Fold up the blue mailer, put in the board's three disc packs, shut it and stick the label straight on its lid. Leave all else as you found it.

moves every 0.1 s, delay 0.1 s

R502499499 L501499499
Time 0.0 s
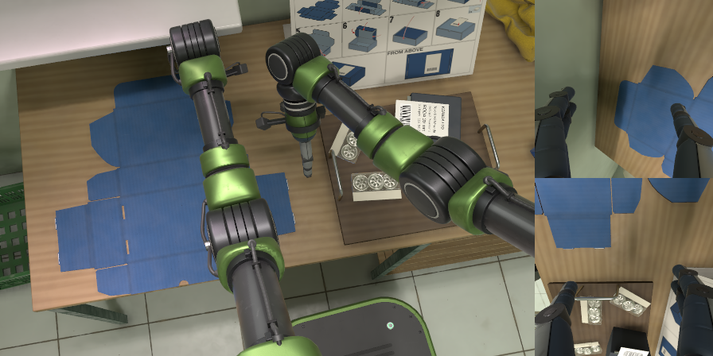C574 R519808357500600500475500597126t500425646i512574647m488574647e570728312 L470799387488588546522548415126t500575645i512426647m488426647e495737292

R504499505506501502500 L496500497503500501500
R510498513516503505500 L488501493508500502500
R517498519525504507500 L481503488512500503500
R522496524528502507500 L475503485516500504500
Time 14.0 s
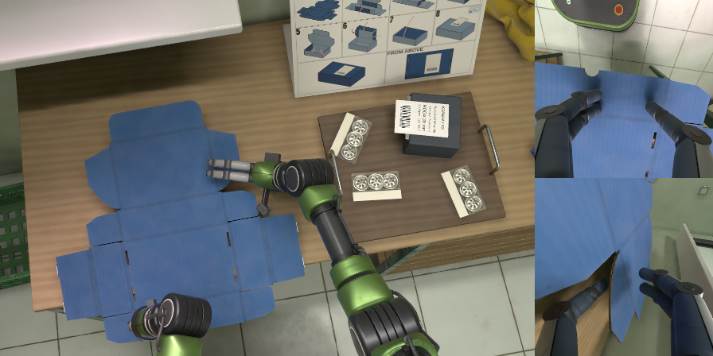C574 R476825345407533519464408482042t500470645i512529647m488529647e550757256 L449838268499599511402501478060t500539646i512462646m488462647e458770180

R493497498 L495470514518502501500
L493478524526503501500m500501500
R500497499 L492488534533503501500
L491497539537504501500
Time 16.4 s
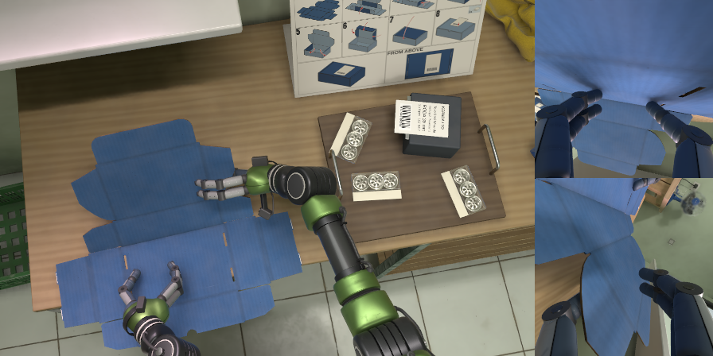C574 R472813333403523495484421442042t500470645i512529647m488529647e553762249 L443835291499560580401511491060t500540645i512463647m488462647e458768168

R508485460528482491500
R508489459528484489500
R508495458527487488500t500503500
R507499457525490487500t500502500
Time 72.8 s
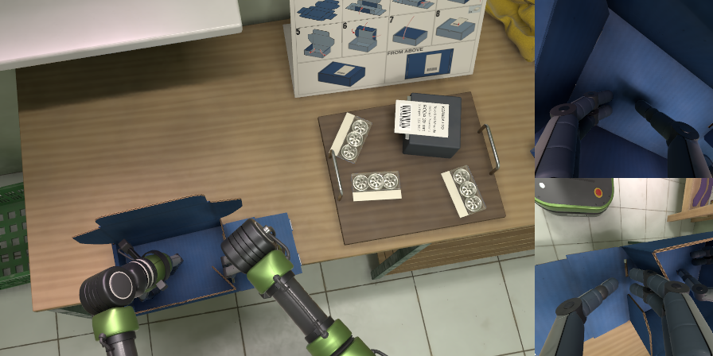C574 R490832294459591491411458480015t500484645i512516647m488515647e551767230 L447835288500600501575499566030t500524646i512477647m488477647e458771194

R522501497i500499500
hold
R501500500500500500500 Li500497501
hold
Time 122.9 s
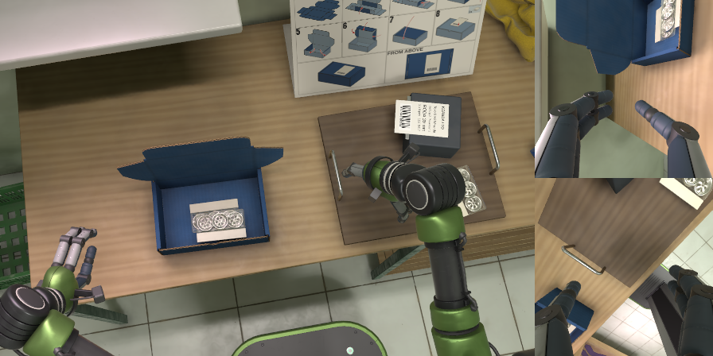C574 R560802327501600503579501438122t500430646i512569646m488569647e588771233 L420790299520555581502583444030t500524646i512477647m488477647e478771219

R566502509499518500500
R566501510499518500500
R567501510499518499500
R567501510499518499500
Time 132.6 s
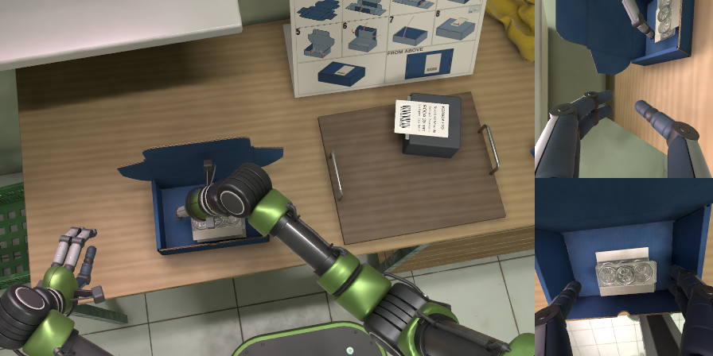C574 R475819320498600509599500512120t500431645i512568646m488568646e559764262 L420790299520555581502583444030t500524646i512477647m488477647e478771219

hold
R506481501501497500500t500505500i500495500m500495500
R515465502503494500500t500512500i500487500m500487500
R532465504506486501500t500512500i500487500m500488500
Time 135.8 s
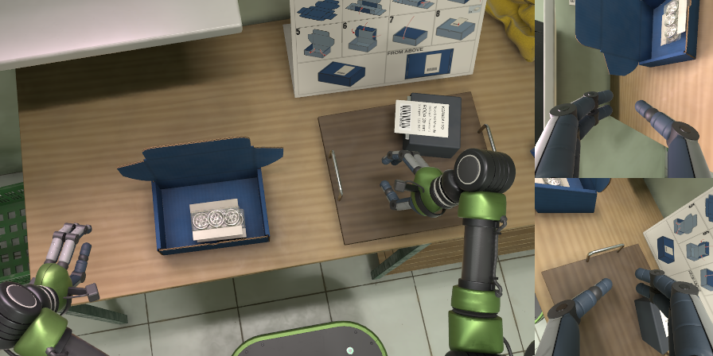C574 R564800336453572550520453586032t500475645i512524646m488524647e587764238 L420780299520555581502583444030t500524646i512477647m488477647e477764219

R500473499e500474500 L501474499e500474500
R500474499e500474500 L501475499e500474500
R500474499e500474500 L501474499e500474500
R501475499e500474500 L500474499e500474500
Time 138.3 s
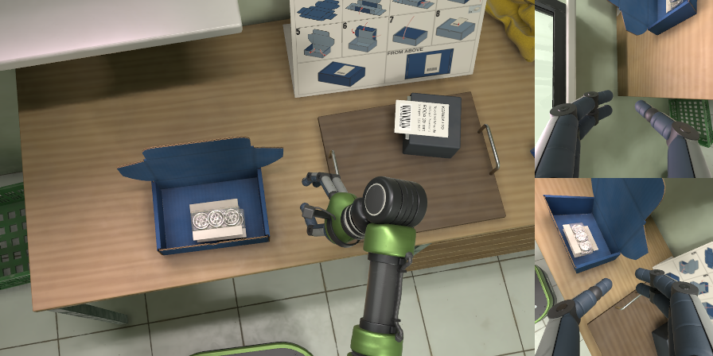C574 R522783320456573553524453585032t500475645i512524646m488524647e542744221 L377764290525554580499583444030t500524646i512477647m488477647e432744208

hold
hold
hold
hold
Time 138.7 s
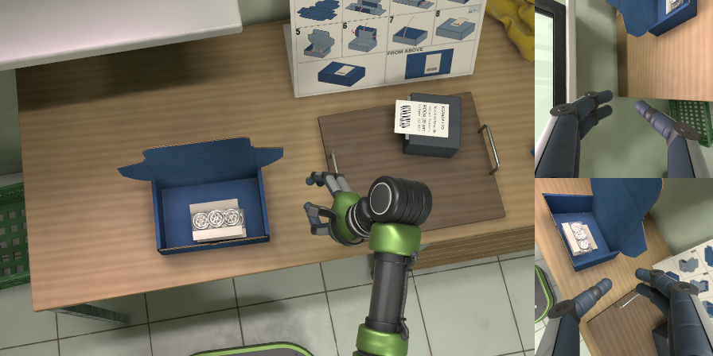C574 R524784320456572553524453585032t500475645i512524646m488524647e542744221 L379763291524555580499583444030t500524646i512477647m488477647e432744208

hold
hold
hold
hold
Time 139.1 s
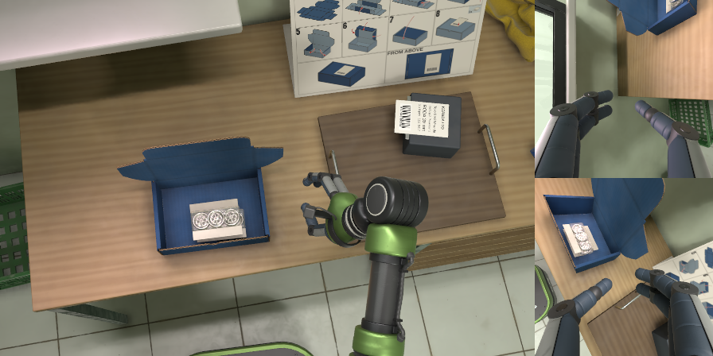C574 R523783320456572553524453585032t500475645i512524646m488524647e541744220 L378763290524555580499583444030t500524646i512477647m488477647e432744208

R499501510 L516506512496498498500t500501500i500499500m500499500
R495502521499499500500 L529513525493496495500
R492502530498499500500 L540518535490494493500
R493503533497498500500 L542519538490494492500
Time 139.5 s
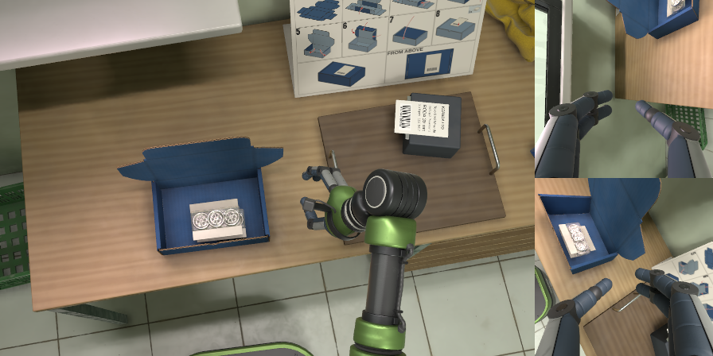C574 R522784324455573552524453585032t500475645i512524646m488524647e542744224 L384766296524558578503580440032t500525646i512476647m488476647e432744208

R493503532497498500500 L543519538490494491500
R493503531497498500500 L544519538490494491500
R493502530496498501500 L543518537490493490500
R493503530496498501500 L543518537489494489500
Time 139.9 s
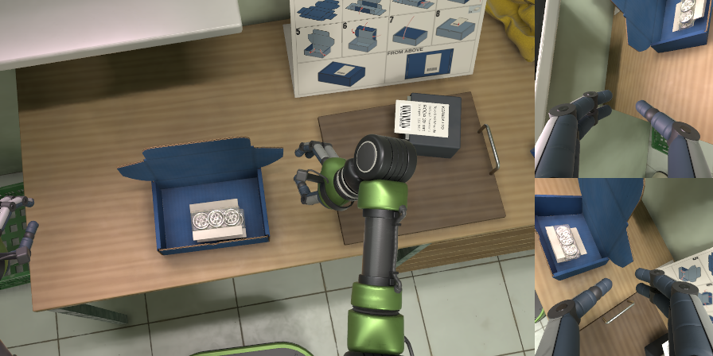C574 R519785336454575548522457588032t500475645i512524646m488524647e543743237 L399773310525565572516571431032t500525646i512476647m488476647e430744211

R491505527495497500500 L542518537488494488500
R489509522494496500500 L542519538487494488500
R487512514494496499500 L542519538485494488500
R486513508493496499500 L542519537484495488500
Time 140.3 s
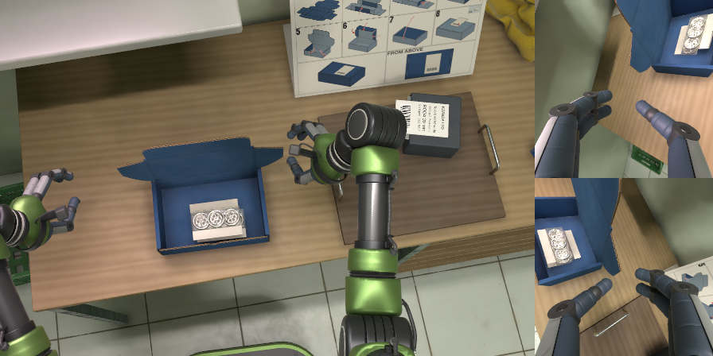C574 R516788345452578541518463591032t500475645i512524646m488524647e543740250 L413781323529571564531556423032t500525646i512476647m488476647e426743220

R486513504493496499500 L539520533484498489500
R487513502493496499500 L535522527485500492500
R489512501 L530523520486503495500
R491510500 L526524513488505498500
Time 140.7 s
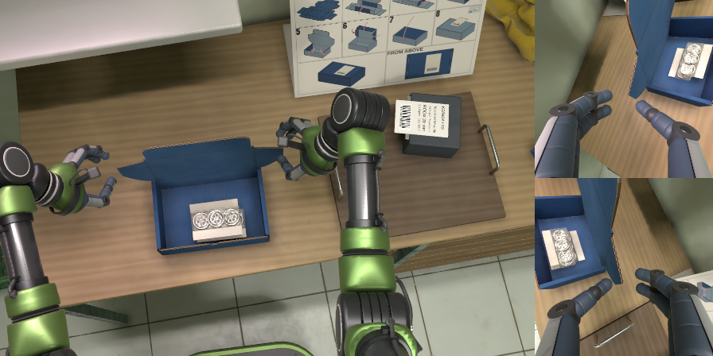C574 R511793347451581532513471595032t500475645i512524646m488524647e541737258 L427789335536579550539537415032t500525646i512476647m488476647e424740236

R493508498 L520520507492504499500
R494506498 L515516502
R496503498500500500500 L508508500
R498501498
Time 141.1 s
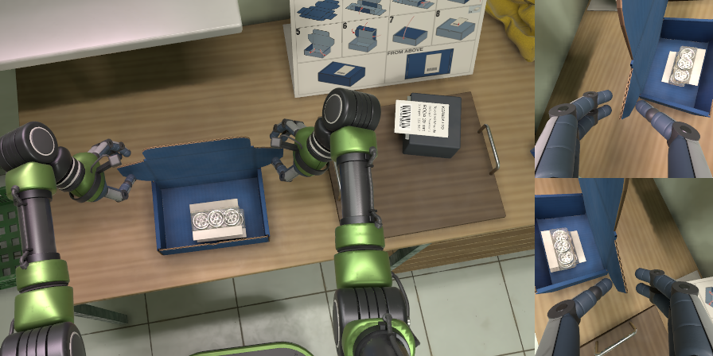C574 R508796347452582531513471595032t500475645i512524646m488524647e541736260 L434796337539582541536528411032t500525646i512476647m488476647e424736245

L501500499
hold
hold
Rt500505500i500495500m500495500 Lt500495500i500505500m500505500
hold
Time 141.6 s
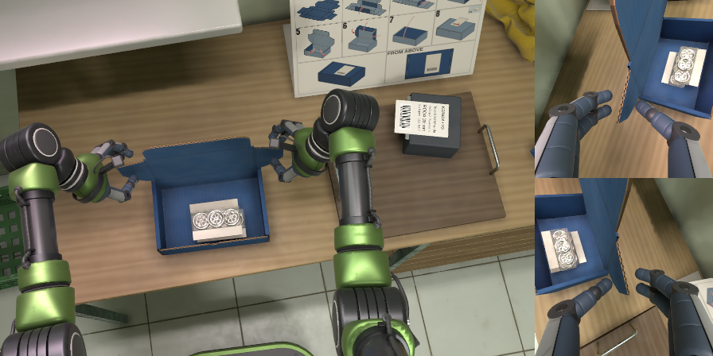C574 R508797347451582531513471595031t500475645i512524646m488524647e540736260 L434796337539582541536528411032t500525646i512476647m488476647e424736246

Rt500505500i500495500m500495500 Lt500495500i500505500m500505500
Rt500505500i500495500m500495500 Lt500495500i500505500m500505500
Rt500505500i500495500m500495500 Lt500495500i500505500m500505500
Rt500505500i500495500m500495500 Lt500495500i500505500m500505500
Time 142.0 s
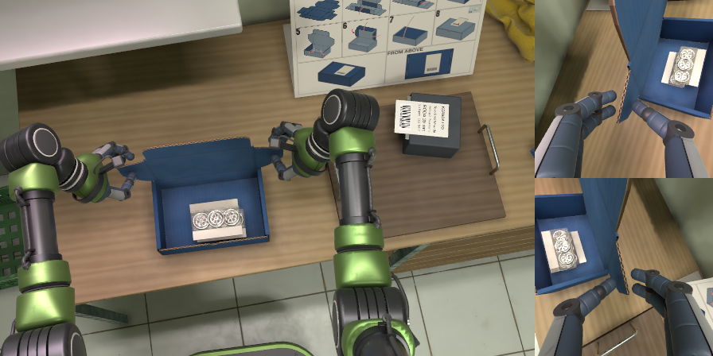C574 R508796347451582531513471595018t500482645i512517647m488517647e540736260 L434796337539582542536528411018t500518646i512482647m488482647e424736246

Rt500505500i500495500m500495500 Lt500495500i500505500m500506500
Rt500505500i500495500m500495500 Lt500495500i500505500m500506500
Rt500505500i500495500m500495500 Lt500495500i500505500m500506500
Rt500505500i500495500m500495500 Lt500494500i500505500m500506500
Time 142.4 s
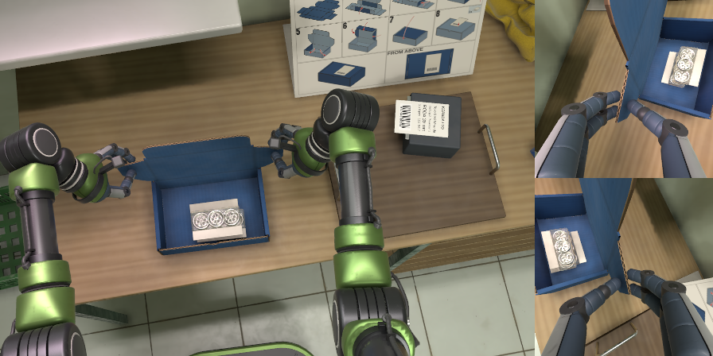C574 R508797347451582531513471595006t500488645i512511647m488511647e540736260 L434796337539582541536528411006t500512646i512488647m488489647e424736246

Rt500505500i500495500m500495500 Lt500494500i500505500m500506500
Rt500499500i500495500m500499500 Lt500500499i500506500m500501500
Rt500506497i500496498m500494497 Lt500493497i500504498m500506497
Rt500512494i500492496m500490495 Lt500487493i500508495m500511494
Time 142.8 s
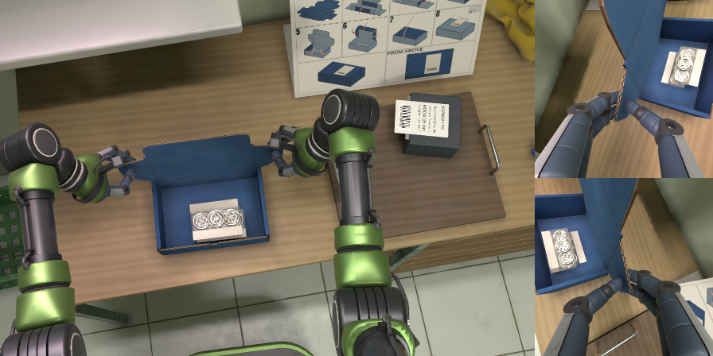C574 R508796347451582531513471595002t500490646i512508647m488509647e540736260 L434796337539582541536528411001t500511646i512493647m488491648e424736246

Rt500518491i500489494m500487494 Lt500481491i500511494m500514493
Ri500489494
R500500494499503500500i500488494m500487494 L500499494499497499500t500484492
R500501485496507501500t500515492 L502501485497493498500
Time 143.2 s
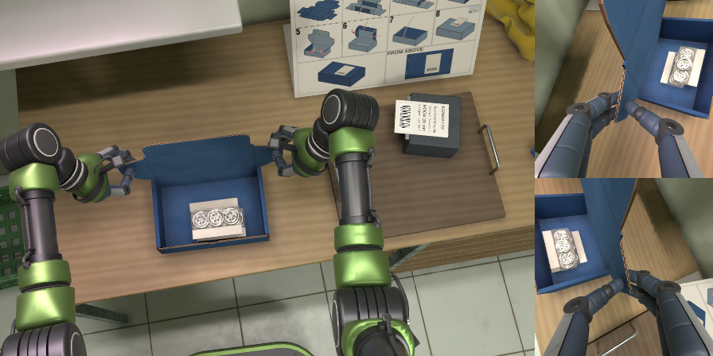C574 R508797347451582531513472595000t500492645i512507646m488508646e540736260 L434796337539582541536528411000t500508645i512493646m488493647e424736246

R499503476494513503500 L504503476495487496500
R497504471494518505500 L506504472495482494500
R495505471496524507500 L508505472497475493500
R492506474498530508500 L510506475500469492500
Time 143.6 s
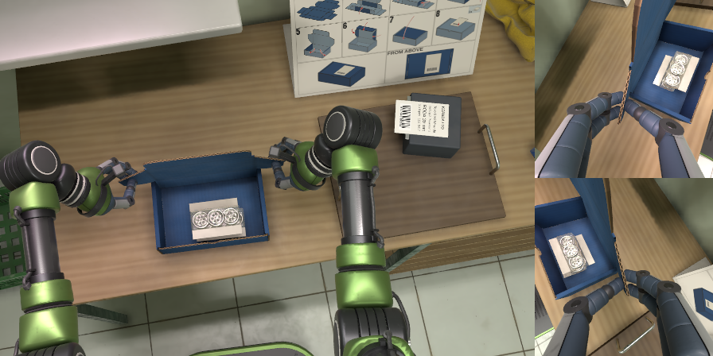C574 R508798340454582534529478593000t500493644i512506645m488509646e541739253 L435797330536583543551522417000t500508645i512494646m488492647e425739238

R490506478500535510500 L513506479503465491500
R489505481502537511500 L515506483505463490500
R487505483503538511500 L516506486505462489500
R486505485503538511500 L516505488505462489500
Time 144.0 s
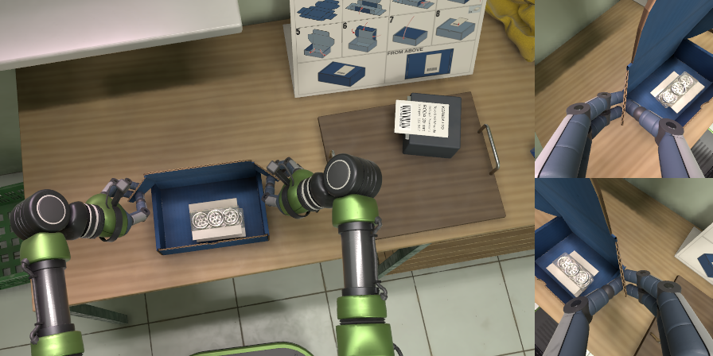C574 R506799333463578551566483573000t500493644i512507646m488508646e541744234 L439799324522578559582517446000t500508645i512493646m488493646e429744220

R486505488502538512500 L517505490505462489500
R485504490502538512500 L517505492505462489500
R484503492502538513500 L518504494504462488500
R484503493502538512500 L517504495504462488500
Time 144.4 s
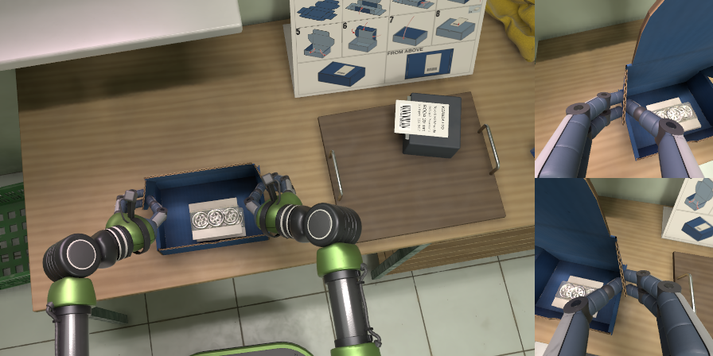C574 R501800329481573565593492536000t500493644i512507646m488508646e542744217 L444800322502573569599508489000t500508645i512493646m488493646e433744202

R487502495502531511500 L515503497503469490500
L510502498
R496500499501507503500 L505501499501493497500
R499499500
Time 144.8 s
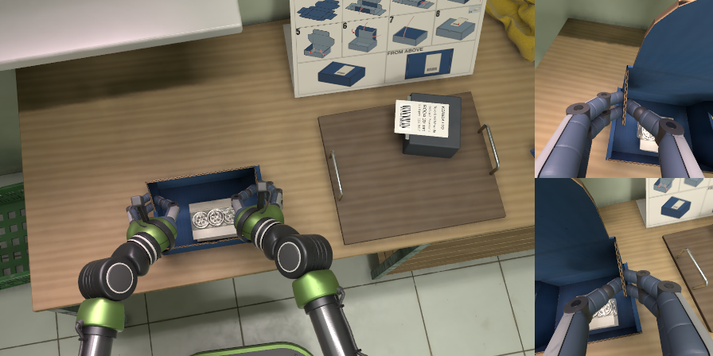C574 R498801327495571570600503504000t500493644i512506645m488508646e546744210 L447801321486571569598498522000t500508645i512493646m488493646e431744195

hold
hold
R499504496506500502500 L504505494506500500500
R499508492511500502500 L505509490511500501500
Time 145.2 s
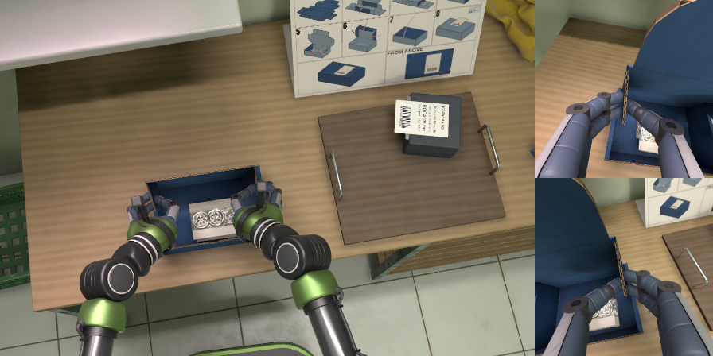C574 R498801327496571570600503503000t500493644i512506645m488508646e546743209 L448801321486571569597497523000t500508645i512493646m488493646e431743195

R500513487515500503500 L505513487515500502500
R501513487516500503500 L504514487516501502500i500513494
R502514488516500503500 L503515488516501502500
R502515489516500502500 L503516489516501502500
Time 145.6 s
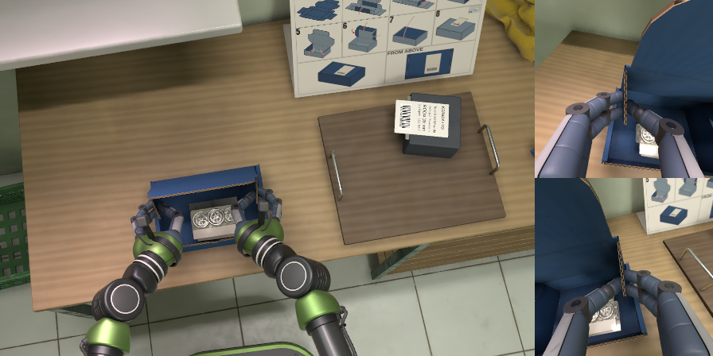C574 R498805324493558581600506504000t500493644i512507646m488508646e548743205 L449804318485557581597495522000t500508645i512492646m488494646e430743190

R501516490516500502500 L502516489515500503500
R501516490516500502500 L502517490515500503500
R501516492516500502500 L502517491515500503500
R501516493516500502500 L502517493516500502500
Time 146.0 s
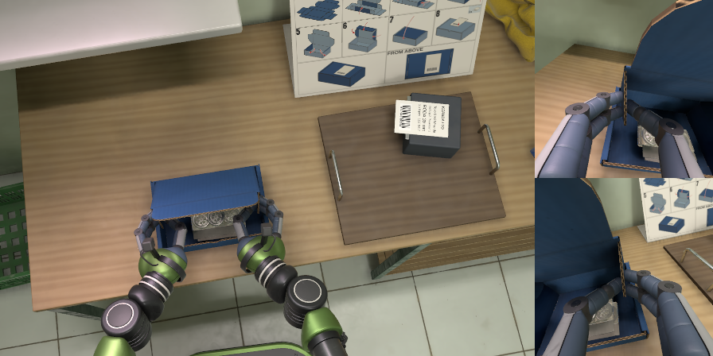C574 R498810321492541591600508505000t500493644i512507646m488507646e549742204 L450809314483541590598494521000t500508645i512492646m488494646e429742188

R501516494516500502500 L501518494516500503500
R502516495516500502500 L500517495516500503500
R502511496512500502500 L500512496511500502500
R501505498 L500507498506500501500
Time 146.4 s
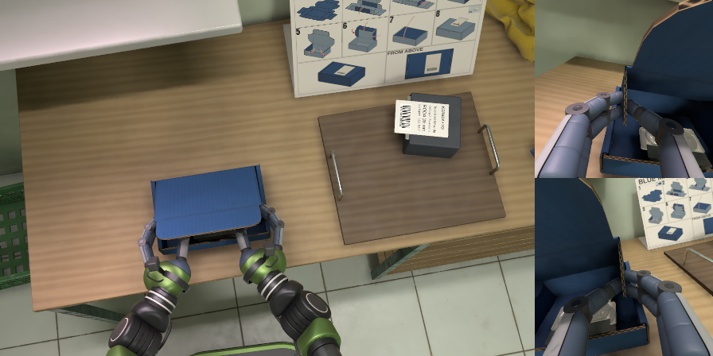C574 R499815319491523597599509507000t500493644i512507646m488507646e547743209 L450814312482523596598493520000t500508645i512492645m488494646e429743193

hold
hold
L501501500
L500500499500500500500
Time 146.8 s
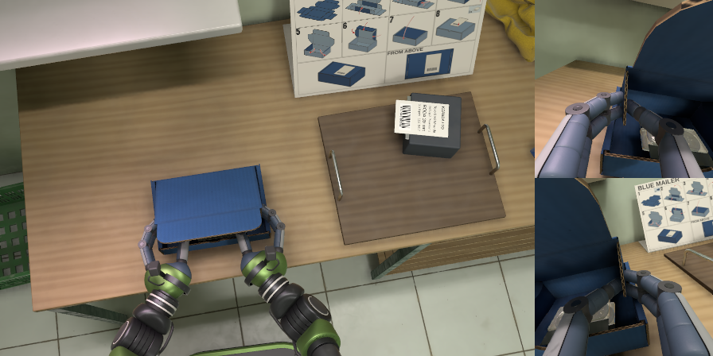C574 R499816319491520598599510507000t500493644i512507646m488507646e546744212 L450814312482520596598493520000t500508645i512493645m488494646e429744195

hold
hold
hold
L500500499
hold
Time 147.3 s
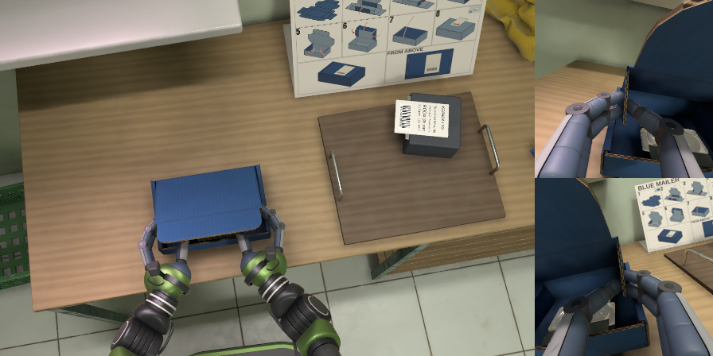C574 R499816319491520598599510507000t500493644i512507646m488507646e546744212 L449814312482519596598493520000t500508645i512493645m488494646e429744195

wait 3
Lt500492497i500506498m500506498
L501501500t500501500i500501500m500501500
Rt500514493m500487494 L502501500t500501500i500499500m500499500
Lt500502500i500497500m500497500
Lt500503499i500496499m500496499
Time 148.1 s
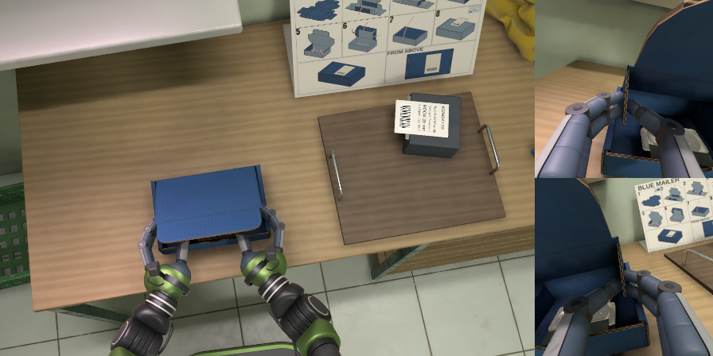C574 R499816319491520598599510507000t500493644i512507646m488507646e546744212 L449814312482520596598493520001t500510645i512492646m488492647e429744195

Lt500506500i500494500m500493500
Lt500506500i500493500m500494499
Lm500495500
Li500498501m500497500
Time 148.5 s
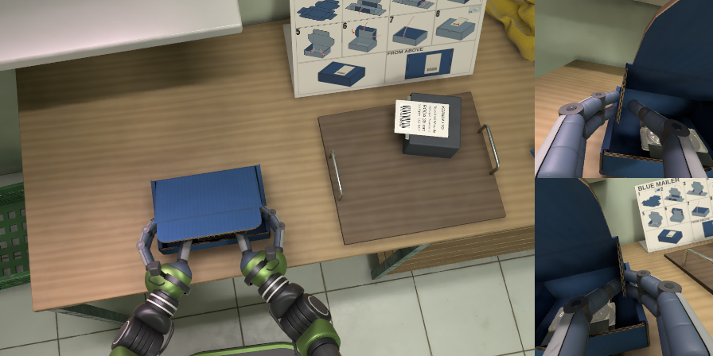C574 R499816319491520598599510507000t500493644i512507646m488507646e546744212 L450815312482520596598493520013t500515645i512485646m488484647e429744196

Li500501501m500499500
L500500499m500501500
Li500501500m500502500
L500499495
L502497489
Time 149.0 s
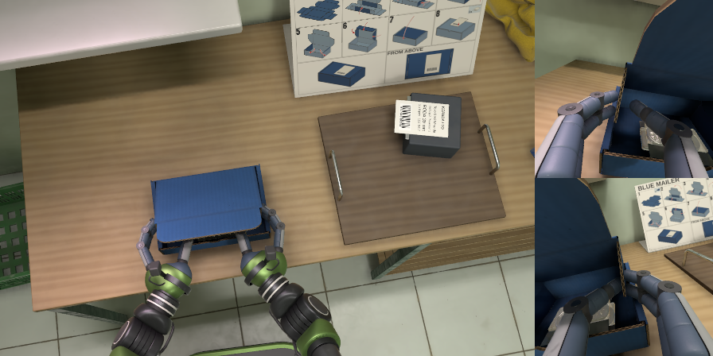C574 R499816319491520598599510507000t500493644i512507646m488507646e546744212 L450815312482520596598493520016t500517645i512484647m488482647e429744196

L500494480497501500500m500502500
L495491471493502499500
L489488472489503499500
L483488482487503498500
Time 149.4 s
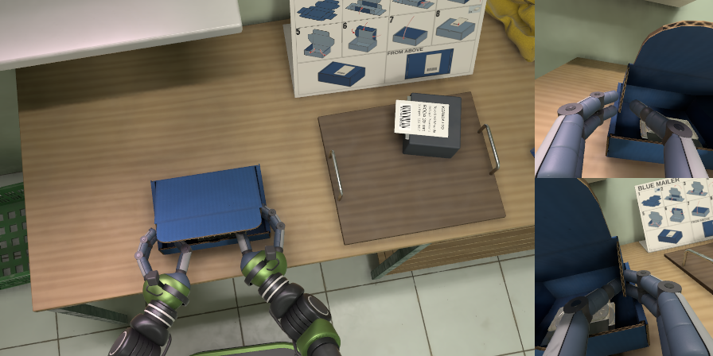C574 R499816319491520598599510507000t500493644i512507646m488507646e546744212 L449813305484525596598493518015t500517645i512484647m488484647e428742189

L479489493486503498500
L475491499484503498500
L474491501481504498500
L475486507476504498500
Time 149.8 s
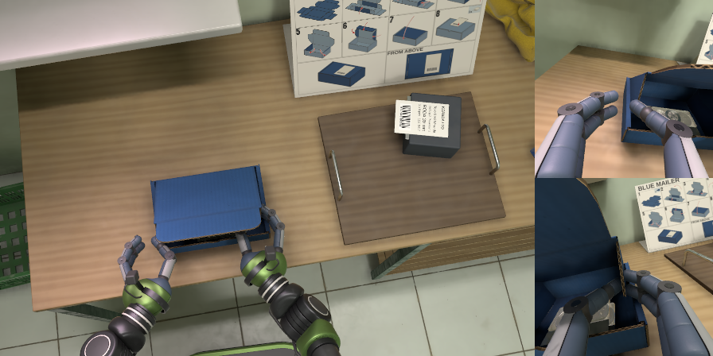C574 R499816319491520598599510507000t500492644i512507645m488507646e546744212 L442809302489541590599493515015t500517645i512484647m488484647e431739178

L475481511472503499500
L479474520468501499500
L484466529465499499500
L497464536465498500500
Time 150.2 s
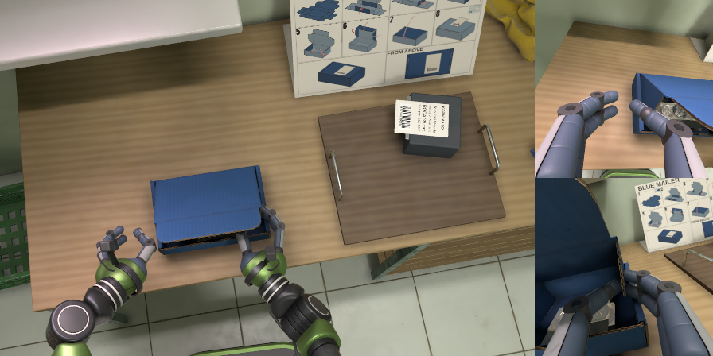C574 R499816319491520598599510507000t500492644i512507645m488507646e546744212 L435803306494568573599495513015t500517645i512484647m488484647e437740181

L517471540468498500500
L536483539473498500500
L551495535480499499500
L557504528486500498500
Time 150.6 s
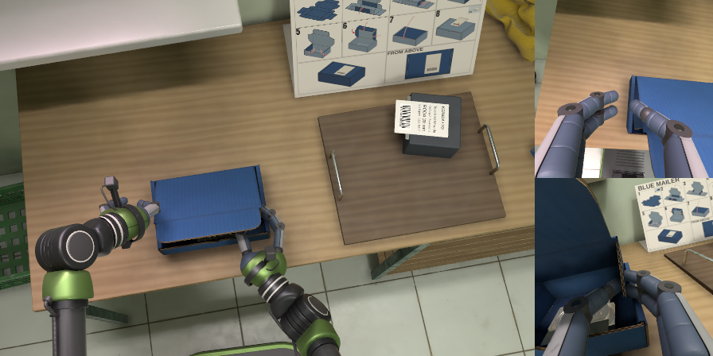C574 R499816319491520598599510507000t500492644i512507645m488507646e546744212 L441794319493590543599500516015t500517645i512484647m488484647e432744203

L557510522489500498500
L546514513492500498500
L529517500
L513517492
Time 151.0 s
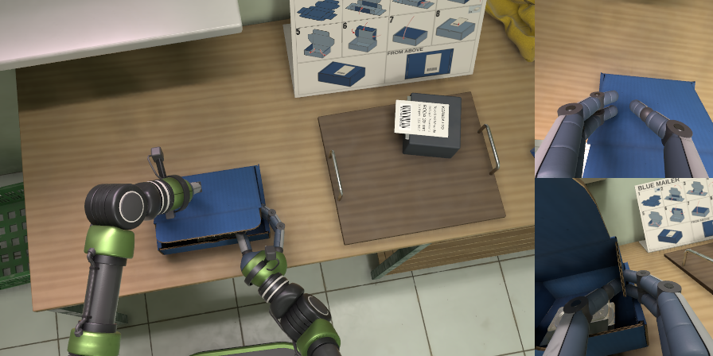C574 R499816319491520598599510507000t500492644i512506645m488507646e546744212 L459798327494595531599501516015t500517645i512484647m488484647e434743220

L503511491
L500504495
hold
hold
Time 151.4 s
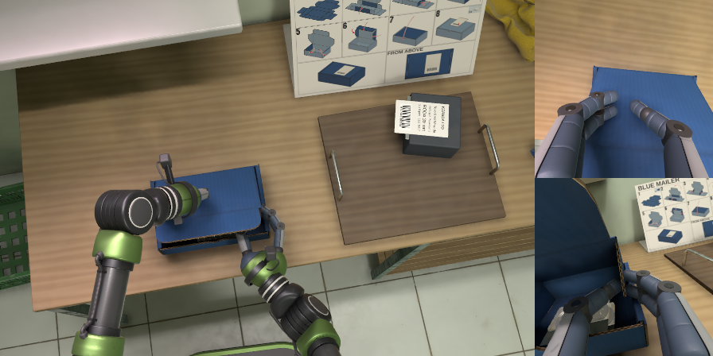C574 R499816319491520598599510507000t500492644i512506645m488507646e546744212 L461802325495595530599500516015t500517645i512484647m488484647e434744219

Rt500512495i500491497m500489496
Rt500504499i500497499m500496499
Rt500499500i500501500m500501500
R499500499t500498500i500502500m500502500
Rt500497499i500503499m500503499
Rt500496499i500504499m500503499
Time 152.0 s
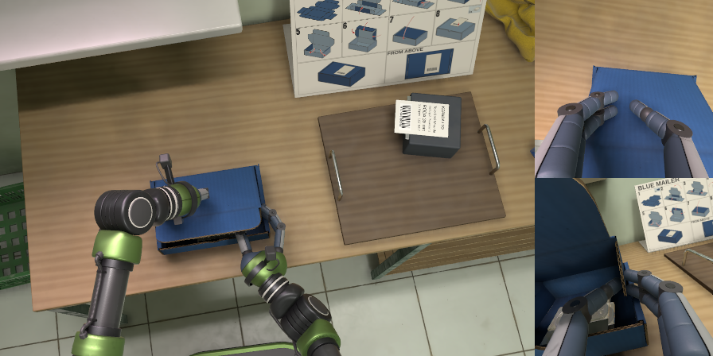C574 R499816319491520598599510507002t500490645i512509646m488510647e546744212 L461802325495595531599500516015t500517645i512484647m488484647e434744219

Rt500493500i500509500m500508500 Lm500499500
Rt500493501i500508501m500508500
Rm500507500
Ri500502501m500502500
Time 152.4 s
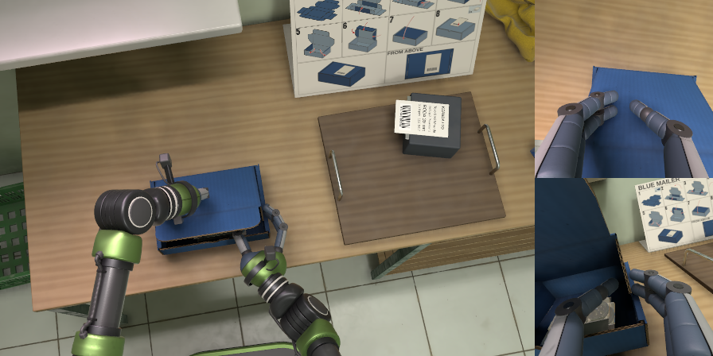C574 R499816319491520598599510507017t500483645i512517646m488518646e546744212 L461802325495595531599500516015t500517645i512484647m488484646e434744219

Rm500499500
Rt500499500
R501499498
R501498494
R502497488
R505494478498499499500
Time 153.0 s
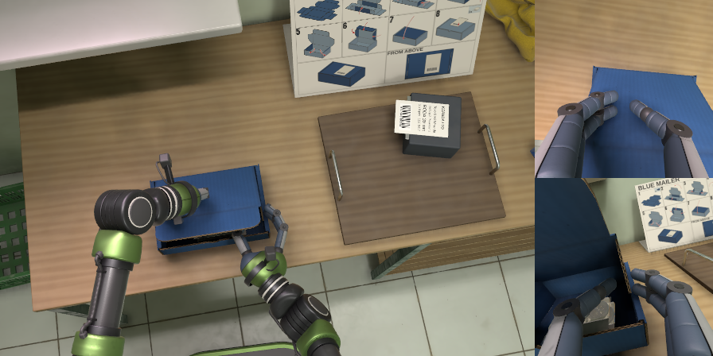C574 R499816318491520598599510507020t500481645i512518647m488518646e546744211 L461802325495595531599500516015t500517645i512484647m488484646e434744219

R509491472496498499500
R515489478493496498500
R520489492490495498500
R524490504487494497500
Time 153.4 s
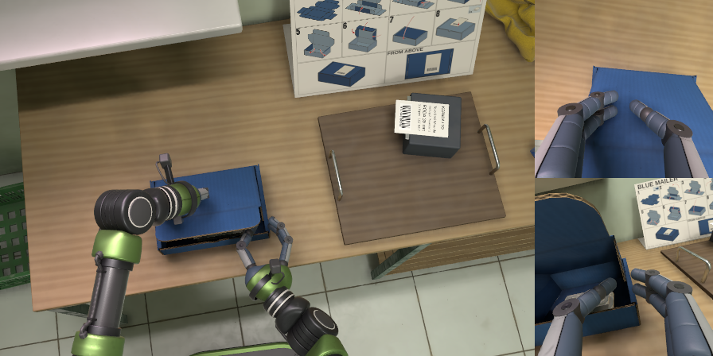C574 R502813311489524596599509509020t500481645i512518647m488518646e551742201 L461802325495595531599500516015t500517645i512484647m488484646e434744219

R527492509485493497500 Lm500499501
R531491514481492496500
R536490521476490495500
R535489531473490494500 L500503496501500500500
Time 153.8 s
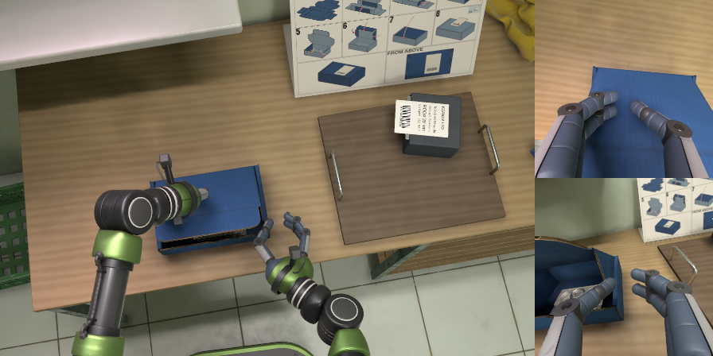C574 R510810313482540590598508516020t500481645i512518647m488518646e544740195 L461802325495595530599500516015t500517645i512484647m488484647e434744219

R523491543473492495500 L502511490504500500500
R507491555476494496500 L503520484507500501500
R495491562479496497500 L503524483508500501500
R486491562480497498500 L502525484508500501500
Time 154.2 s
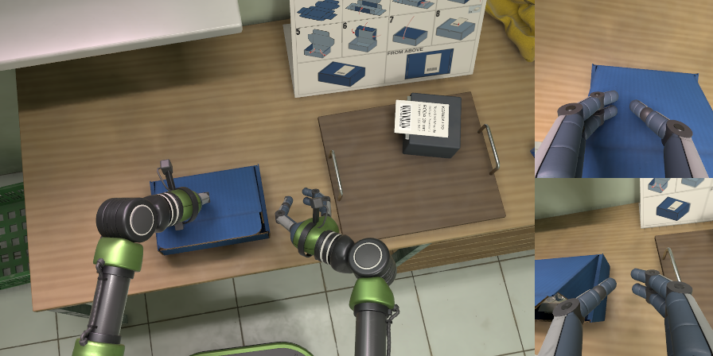C574 R518808327477566571597508524020t500481645i512518647m488518646e540744210 L461805322495594534599500516015t500517645i512484647m488484647e433744216

R476494557479498500500 L501523487508500501500m500499500
R465498551478499503500 L501521489507500501500
R454502541477501506500 L500516492506500501500
R449506531479502507500 L500509495503500500500
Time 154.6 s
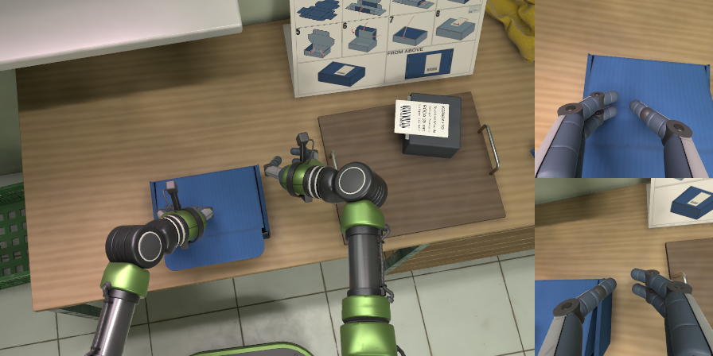C574 R511806347475582551596514524020t500481645i512518647m488518646e542743238 L462813319493590543599500516015t500517645i512484647m488484647e432744209

R449509521482503507500 L499497499499500499500
R455513512487502505500 L499486504495500499500
R462515503492501503500 L498475510493500499500
R469517497 L498471514491500499500
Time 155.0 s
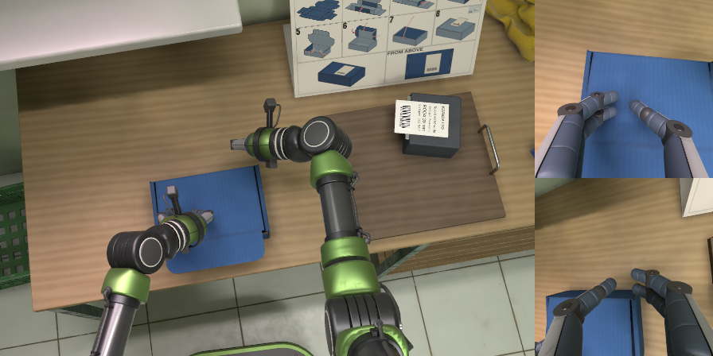C574 R494810356470590532595526517020t500481645i512518647m488518646e537736259 L462813318493590543599500516015t500517645i512484647m488484647e432744208

R474517493 L497469518490500498500
R475517492 L497469523490500498500m500501500
R475517491 L496467529492500499500m500501500
R478515492 L497465528495504501500
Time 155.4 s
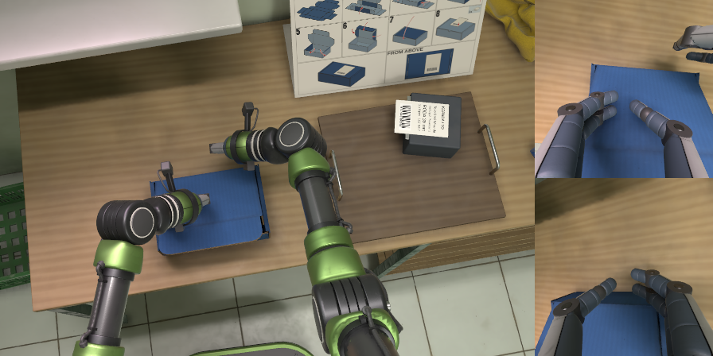C574 R483816354469591529595527516020t500481645i512518647m488518646e533734264 L461803324495594532599500516016t500517645i512484647m488483647e434744218

R487510494 L502464517498514505500
L508463502501525508500
L513465490503533510500
L514466484504536511500
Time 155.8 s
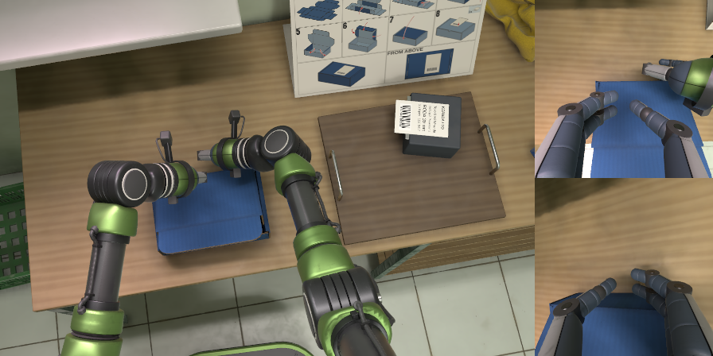C574 R478821352469591529595527516020t500481645i512518647m488518646e530733265 L461791331495595529600504502015t500517645i512484647m488484647e435742228

L514468482504537511500
L515470481504536511500
L516475480505536513500
L517481479505534516500
